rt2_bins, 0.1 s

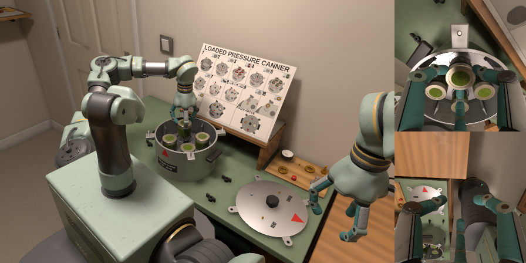R 294 -353 328, 0 0 -100, -93 36 0, 59, tips 0 -38 146, 32 19 146, -32 19 146. L 511 290 154, 0 0 -100, 99 -16 0, 50, tips 0 34 146, 28 -17 146, -28 -17 146. Base. Camera -167 -366 771, 62 53 -57, 67 -74 4

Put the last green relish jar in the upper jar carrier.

0 128 128 128 128 128 128 149 128 128 128 128 128 128 128 128 128 128 128 124 128 128 128 192 128 128 128 128 128 128 128 128 128 128 128 128
